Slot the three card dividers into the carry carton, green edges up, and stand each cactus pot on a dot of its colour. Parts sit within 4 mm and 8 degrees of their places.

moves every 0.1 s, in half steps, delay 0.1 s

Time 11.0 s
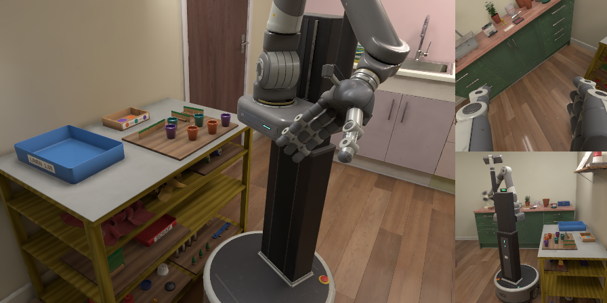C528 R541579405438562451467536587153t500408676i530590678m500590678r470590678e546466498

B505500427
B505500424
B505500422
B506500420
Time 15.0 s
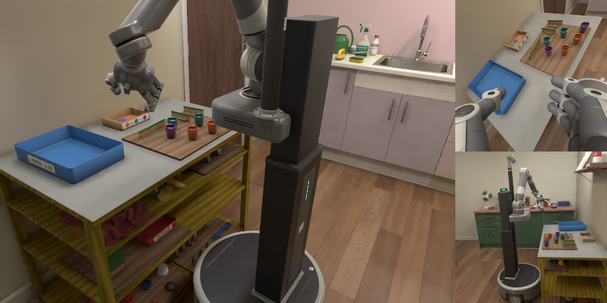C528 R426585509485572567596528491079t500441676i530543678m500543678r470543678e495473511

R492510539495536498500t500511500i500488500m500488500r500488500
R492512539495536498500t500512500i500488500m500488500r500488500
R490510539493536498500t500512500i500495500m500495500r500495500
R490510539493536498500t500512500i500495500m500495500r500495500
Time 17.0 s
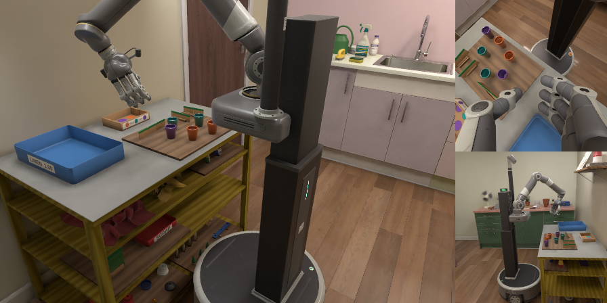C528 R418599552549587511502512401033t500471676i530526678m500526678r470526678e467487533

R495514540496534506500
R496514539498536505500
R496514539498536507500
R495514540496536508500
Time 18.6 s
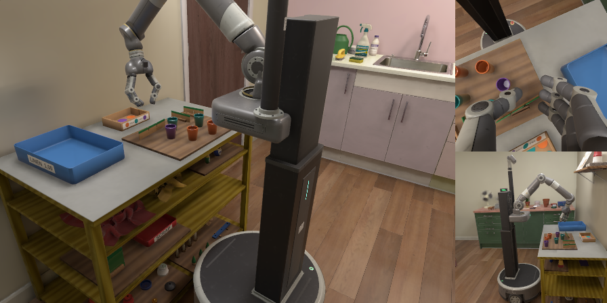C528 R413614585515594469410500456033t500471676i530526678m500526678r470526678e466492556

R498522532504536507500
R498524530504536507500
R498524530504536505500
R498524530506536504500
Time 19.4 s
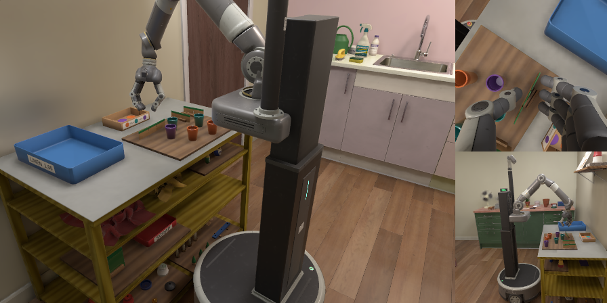C528 R412626598491596474401493511033t500471676i530526678m500526678r470526678e466494560

R498532518508536504500
R499534515507534502500e486508490
R499534511507532502500e485508488
R500530506505528502500e490506491
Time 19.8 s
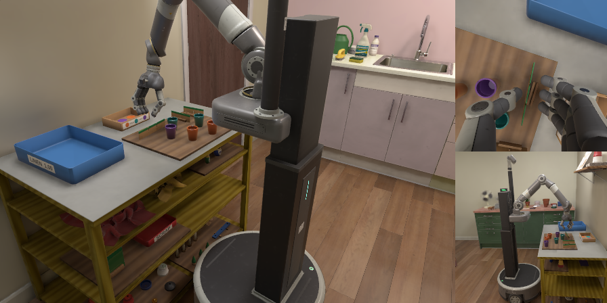C528 R411634602483597482408491537033t500471676i530526678m500526678r470526678e464496559

R501520504505520502500
R502514499504514501500
R500508500
R500502500500502500500
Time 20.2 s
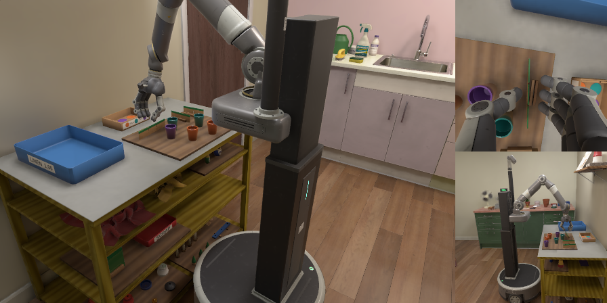C528 R411638602481597487413489547033t500471676i530526678m500526678r470526678e463496558

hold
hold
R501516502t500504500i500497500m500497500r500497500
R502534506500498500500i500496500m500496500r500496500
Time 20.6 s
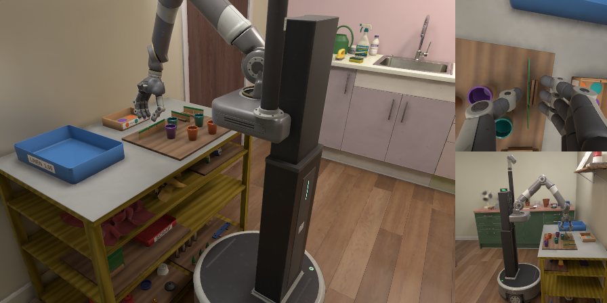C528 R411639603480597487413489548032t500471676i530526678m500526678r470526678e462497559

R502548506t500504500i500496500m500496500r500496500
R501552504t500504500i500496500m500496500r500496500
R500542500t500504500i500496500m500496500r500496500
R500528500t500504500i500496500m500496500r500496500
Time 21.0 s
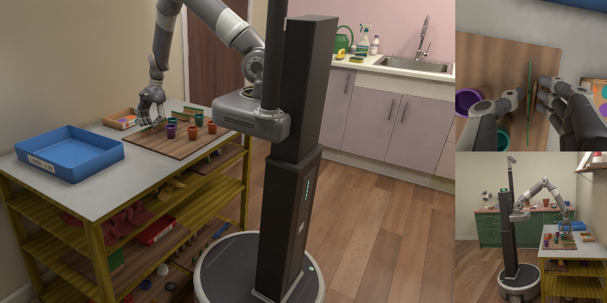C528 R411649603481597486412489547022t500476676i530521678m500521678r470521678e459503563

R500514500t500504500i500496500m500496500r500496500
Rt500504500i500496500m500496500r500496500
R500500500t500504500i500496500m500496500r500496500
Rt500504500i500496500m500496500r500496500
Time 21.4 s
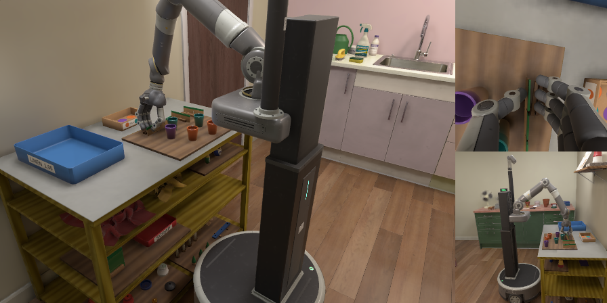C528 R411651603481597487412489547012t500481675i530516678m500516678r470516678e458505564

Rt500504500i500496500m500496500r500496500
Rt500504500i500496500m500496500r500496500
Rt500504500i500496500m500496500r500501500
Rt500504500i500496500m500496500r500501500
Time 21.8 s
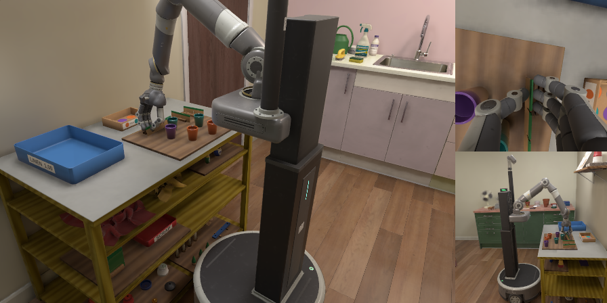C528 R411651604480597487412489547004t500485675i530512678m500512678r470514678e458505564

R502500499t500497500i500504500m500504500
R506500498
R508500497t500495500m500505500
R508500499500502500500t500498500m500502500
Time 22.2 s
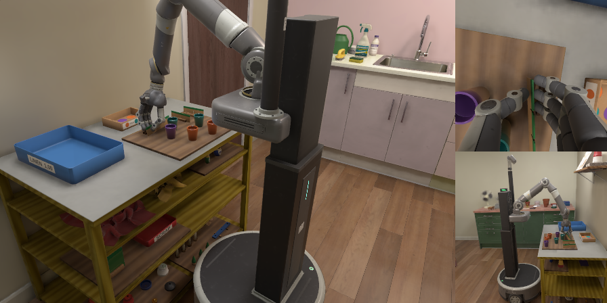C528 R412651603480597487412489547009t500483676i530515678m500515678r470518679e459504564

R510500503
R512500511r500496498
R513500519r500495498
R513502519
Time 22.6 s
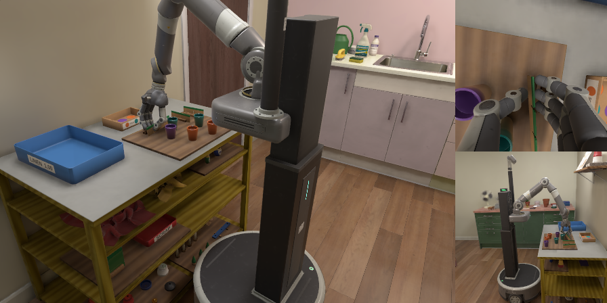C528 R414651605480597487413489547011t500482676i530516678m500516678r470516678e460504566

R507500514
R503500508r500500501
R501500504
hold
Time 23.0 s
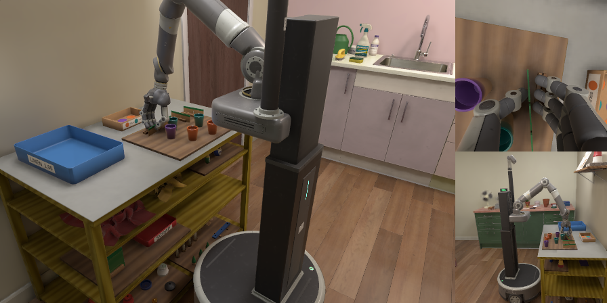C528 R415651607480597487413489547011t500482676i530516678m500516678r470514678e460504567

Rr500501500
Rt500504500i500495500m500496500r500495500
hold
Rt500504500i500495500m500495500r500495500
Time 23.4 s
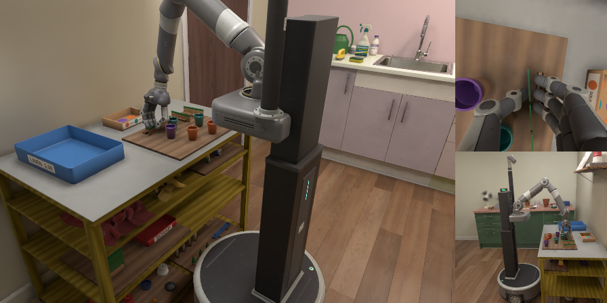C528 R415651607480597487413489548006t500484676i530513678m500513678r470512678e460504567

Rt500504500i500495500m500495500r500494500
Rt500504500i500495500m500495500
Rt500501500i500499500m500500499r500499500
Rt500506497i500498498m500499498r500497497
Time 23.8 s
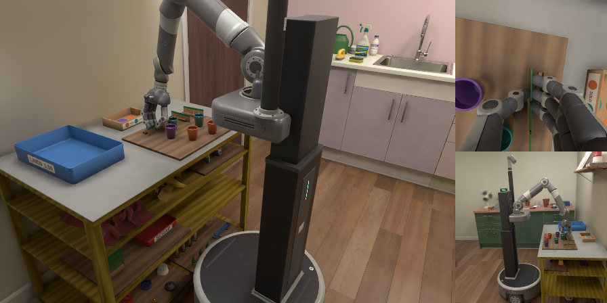C528 R416651607480597487413489548000t500486676i530509679m500509678r470509679e460504567

Rt500511494i500496497m500496497r500494496
Rt500512494i500494497m500494498r500493497
hold
R500492500
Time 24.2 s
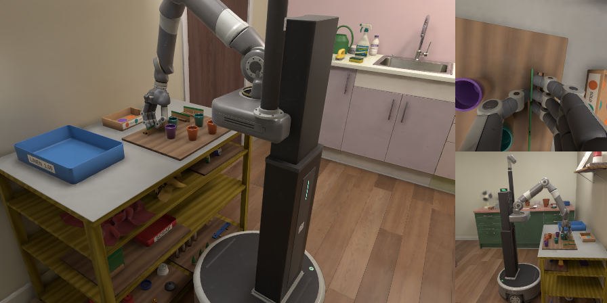C528 R416651607480597487413489548000t500488675i530510678m500509677r470509678e460504567

R500478500
R500458500
R498436501
R486424507e516466465
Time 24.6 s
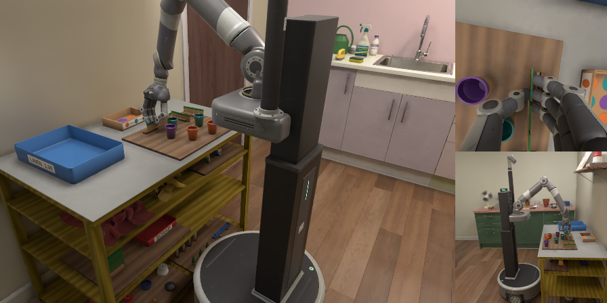C528 R415642608480597487413488548000t500488675i530509678m500509677r470509678e463499564

R462430519500502500500
R439448531
R423474541499504498500
R414494544
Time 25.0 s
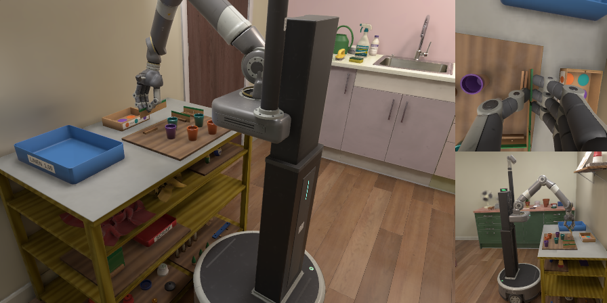C528 R403630614480597487414489549000t500488675i530509678m500509677r470509678e461500561

R412500545500504500500
R414502546
R414502546501504502500
R416504546501504502500e465578529
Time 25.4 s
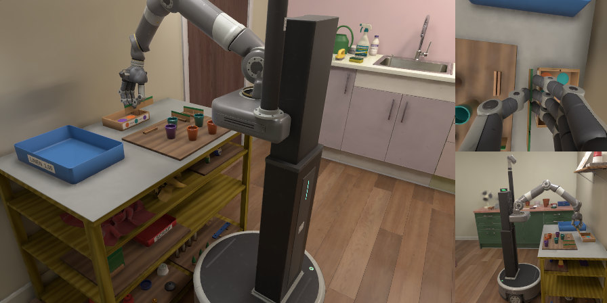C528 R383630624481597488415490552000t500488675i530509678m500509677r470509678e452515567

R419512542501504502500e470584529
R424520539501504504500e476590536
R440530533
R458538525501502502500
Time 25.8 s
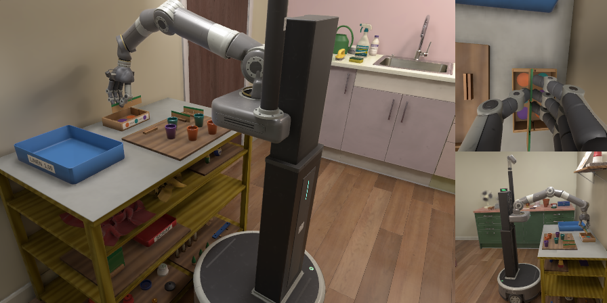C528 R367635632481597488416490553000t500488675i530509678m500509677r470509678e447535574

R475536513
R490528508
R497514503
hold
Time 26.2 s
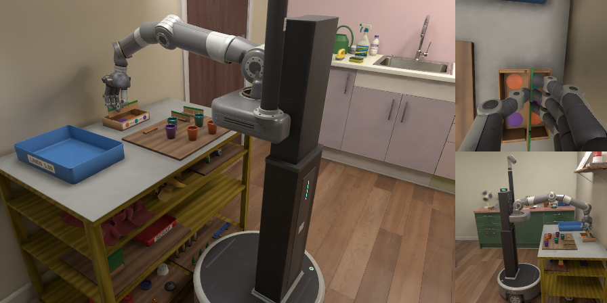C528 R364641634480597488416490554000t500488675i530509678m500509677r470509678e446544577

hold
R502500499501500502500
hold
hold
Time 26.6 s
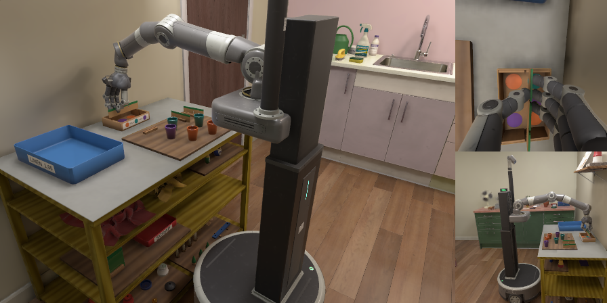C528 R364641634479597489417489554000t500488675i530509678m500509677r470509678e446543577

R509502501503496501500
R517506501504492501500
R515506499504494499500
R506506498504498499500
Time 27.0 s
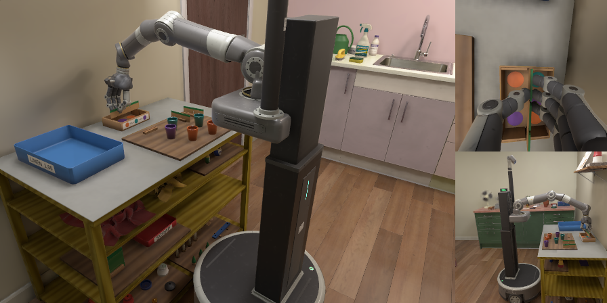C528 R367642634480597490415487551000t500488675i530509678m500509677r470509678e446540576

R500508500504500499500
R500508500
R500506500
R500504500
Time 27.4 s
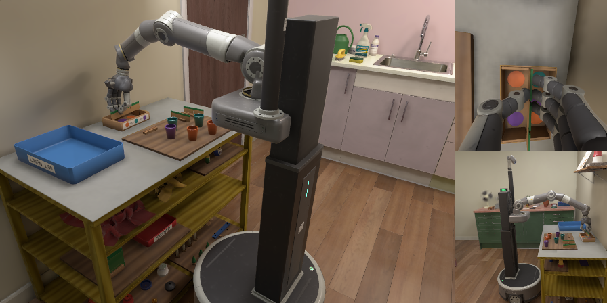C528 R366643634480598492415487550000t500488675i530509678m500509677r470509678e446540575

R499504496
R496504495
hold
R500504500498500501500
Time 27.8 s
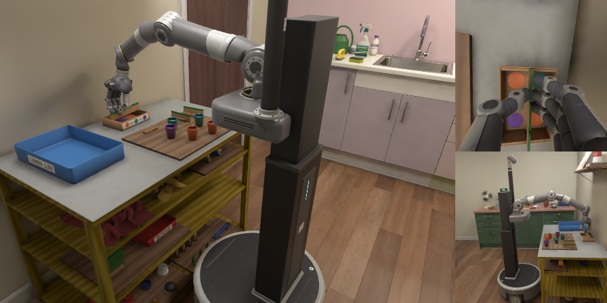C528 R366644634480598492415487550000t500488675i530509678m500509677r470509678e445541575

R503504501496500501500
R503506501
R501508502499500503500
R500512500499500503500
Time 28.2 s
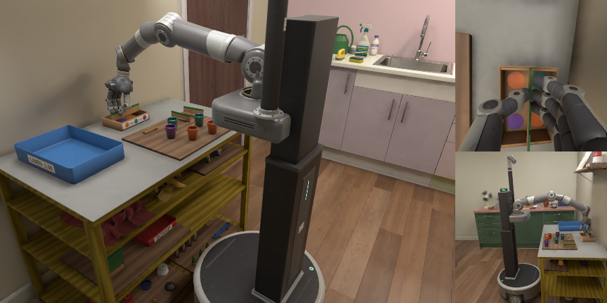C528 R366646634479597490415487551000t500488675i530509678m500509677r470509678e446542576

R503516501498500501500
R501520502
R500520500
R500520500
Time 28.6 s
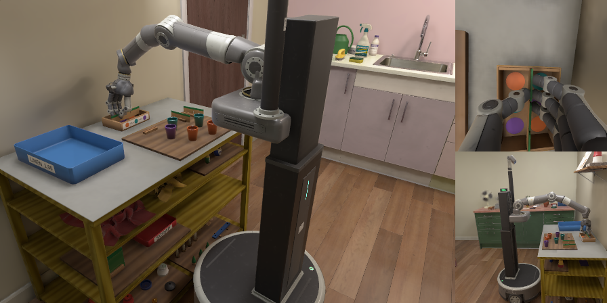C528 R366650634479597489415487551000t500488675i530509678m500509677r470509678e446545577

R500518500
R500516500
R500510500
R500506500
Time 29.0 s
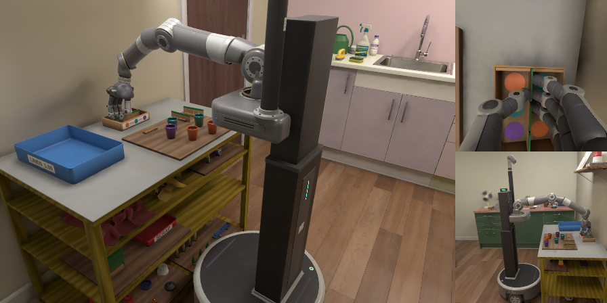C528 R366653634479597489415487551000t500488675i530509678m500509677r470509678e446547578

R501504502
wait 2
Rt500508497i500495498m500497499r500495498
R502502499t500503499i500498499m500499500r500498499
R502500499t500499500i500501500m500501500r500501500
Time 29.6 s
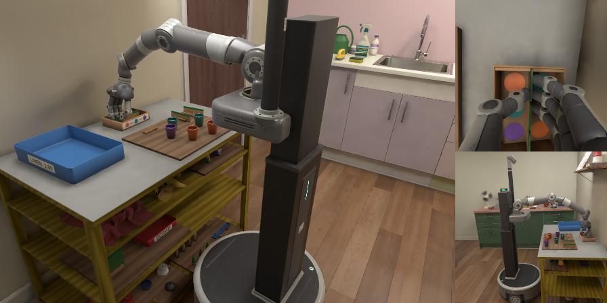C528 R366653634479597489415487551000t500487675i530510678m500509677r470509678e446547578

R501498502t500498500i500502500m500502500r500502500
Rt500497500i500503500m500503500r500503500
R501494502t500496500i500504500m500504500r500504500
R503478503t500487500i500513500m500513500r500514500
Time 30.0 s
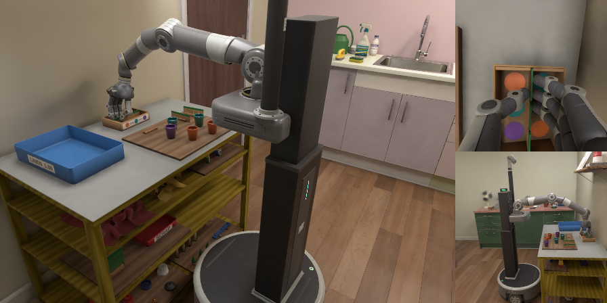C528 R366653634479597489415487551005t500484675i530513678m500512677r470512678e446547578

R506458506i500514500m500514500r500515500
R513436508500508500500t500490500
R522424509500518500500
R543434515500526500500e511424475
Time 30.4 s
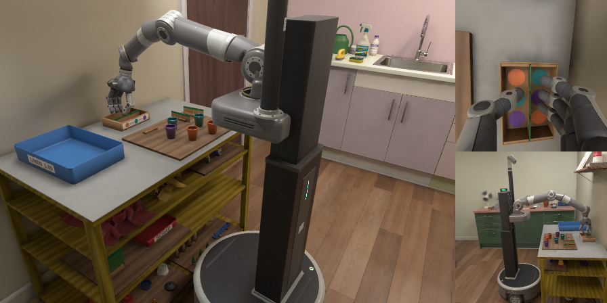C528 R369640636478597491419487556030t500473675i530526678m500526678r470526678e448535576

R565458522497532499500e514432478
R575482527497536499500
R578496530499538498500
R579500528499538498500
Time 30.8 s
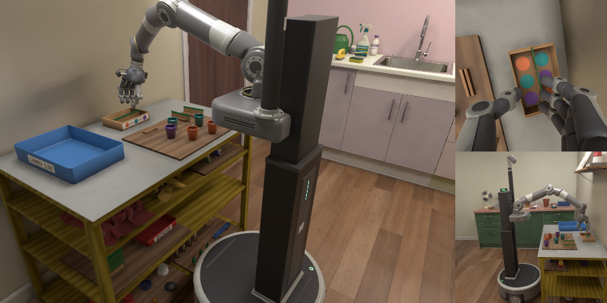C528 R385634642476597496437487576032t500472675i530527678m500526678r470527678e451522572

R579500526500536500500
R581500527500536500500
R581500527499536498500
R579500528499536498500
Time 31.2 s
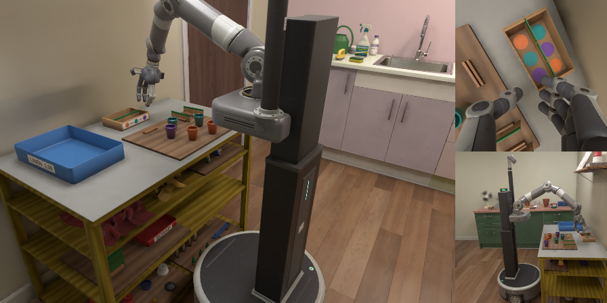C528 R403634648476597503461488591032t500472675i530527678m500526678r470527678e455513571

R578500530499536498500e509484497
R579500528499536498500e508488497
R579500528500536500500e510486499
R579498528500536500500
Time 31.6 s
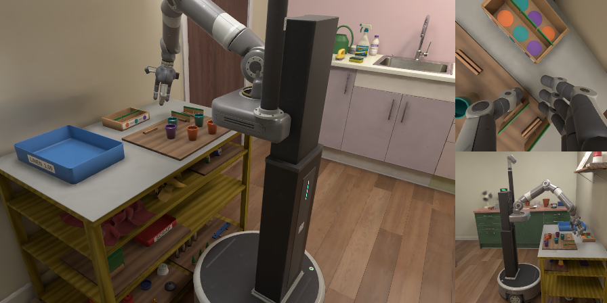C528 R421634655477597509488488599032t500472675i530527678m500526678r470527678e458510571

R579500528499538498500
R579500528499538498500
R579500528500536500500
R577502529500536500500
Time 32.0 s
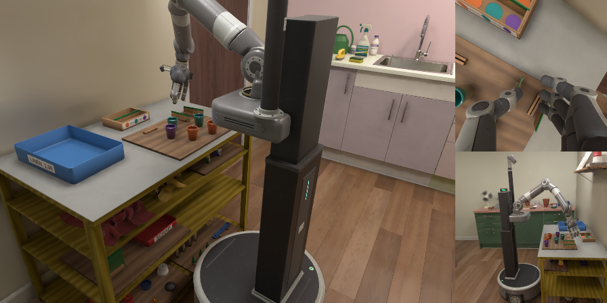C528 R439634661481597515517488598032t500472675i530527678m500526678r470527678e461507573

R577504529499536498500
R570506525499530498500
R562508521500524500500
R544512517500514500500
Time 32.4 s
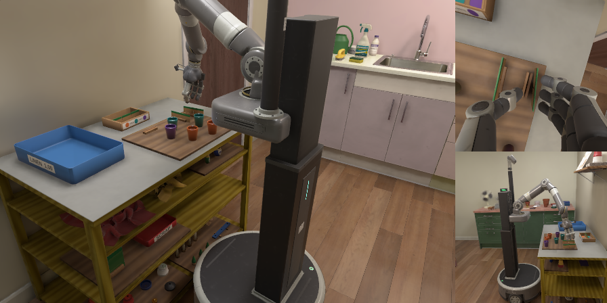C528 R455636667485597518540489591032t500472675i530527678m500526678r470527678e462508576

R527512510500506500500
R511508502
hold
R500500500
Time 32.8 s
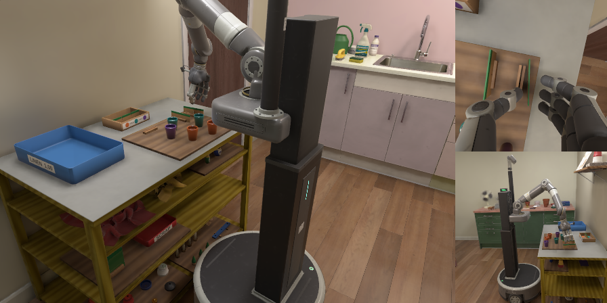C528 R459637668485597519543489590032t500472675i530527678m500526678r470527678e463509578

hold
R500504500t500503501i500497501m500497501r500496500
R500516500t500504500i500496500m500496500r500495500
R501532502t500504500i500495500m500496500r500495500e489524510
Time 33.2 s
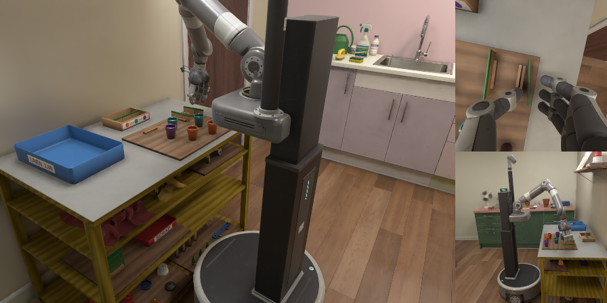C528 R459639668485597519542489590028t500473676i530525678m500524678r470524678e463510579

R501548502t500505500i500495500m500495500r500495500e488530515
R500552500t500505500i500495500m500495500r500495500
R502542499t500505500i500495500m500495500r500495500
R500530500t500505500i500495500m500495500r500495500
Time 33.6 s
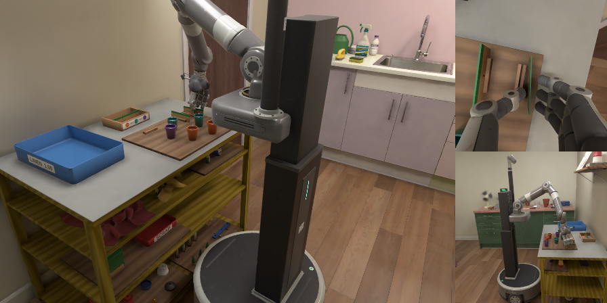C528 R459649669486597519542489590017t500479676i530519678m500519678r470518678e461516583

R499514498t500505500i500495500m500495500r500495500
Rt500505500i500495500m500495500r500495500
Rt500505500i500495500m500495500r500495500
Rt500505500i500495500m500495500r500495500
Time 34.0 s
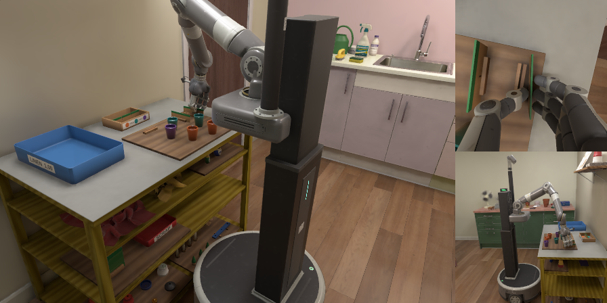C528 R459651668485597519542489590006t500484676i530513678m500513678r470513678e461517583

Rt500505500i500495500m500495500r500495500
Rt500505500i500495500m500495500r500495500
Rt500503498i500498499m500499499r500498499
R498494501t500508496i500496498m500497498r500496498
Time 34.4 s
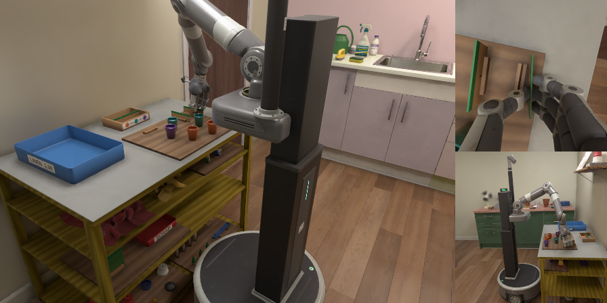C528 R459651668485597519542489590000t500486676i530510679m500510679r470509679e461517583

R498476501t500513494i500494497m500495497r500494497
R498450501t500513494i500494497r500494497
R495422498500502500500i500493497m500494498r500493497
R478416491
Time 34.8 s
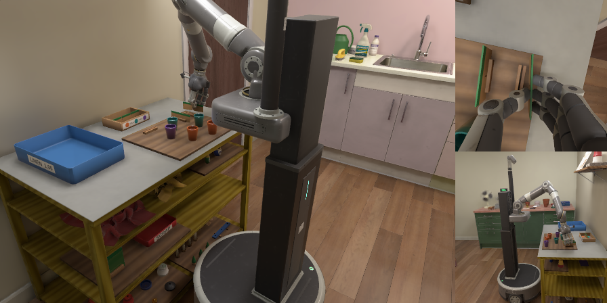C528 R458640668485597519543489590000t500488675i530509678m500509678r470509678e462511579

R444434477499502498500
R417460467499502498500
R401484464500504500500e460514444
R399496463500504500500e457524447
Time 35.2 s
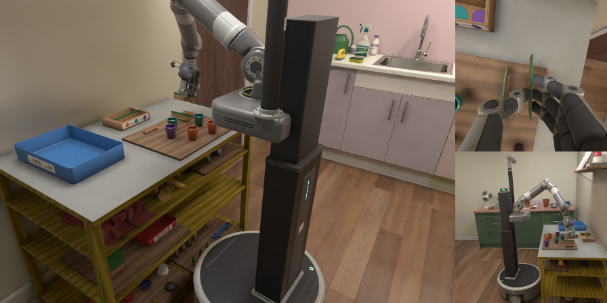C528 R441630662486597519545489589000t500488675i530509678m500509678r470509678e457508567

R398500461e460526450
R398500461500502500500
R400502460500504500500
R398500461500504500500
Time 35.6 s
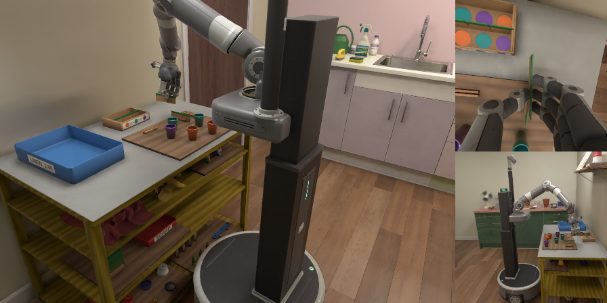C528 R419630653487597520547489588000t500488675i530509678m500509678r470509678e448515556

R398500461
R398500461501502502500
R400500462501504502500
R398504461
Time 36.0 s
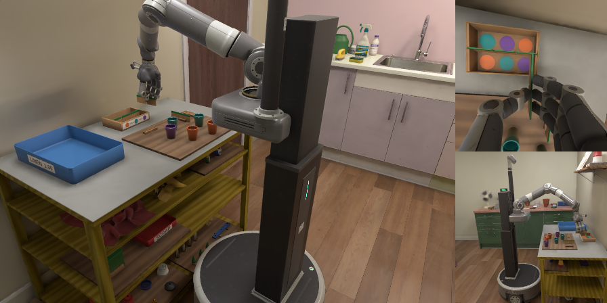C528 R396630644487597520549489586000t500488675i530509678m500509678r470509678e442523549

R400510462500502500500
R407518464501504502500e475558483
R423530471
R444540477
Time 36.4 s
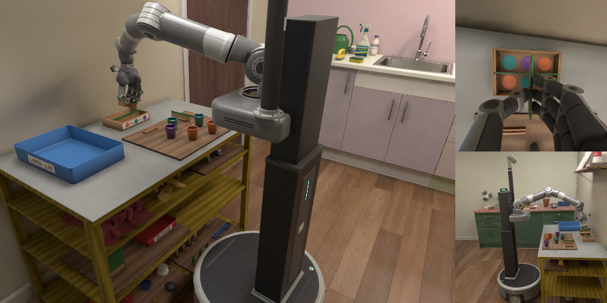C528 R375634636488597520551488585000t500488675i530509678m500509678r470509678e437535546

R471538491
R491528499
R497512499
R499502498500500500500
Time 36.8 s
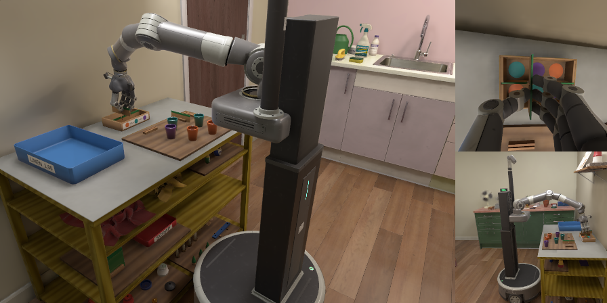C528 R371641635488597521551488585000t500488675i530509678m500509678r470509678e436541546

hold
hold
R500502500497500497500
R499506498496500493500
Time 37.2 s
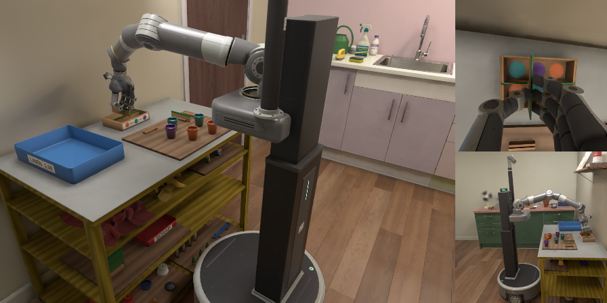C528 R371641635489597520551489585000t500488675i530509678m500509678r470509678e436541547

R500508500496500493500
R501508502496500495500
R499504503499500496500
R496504501
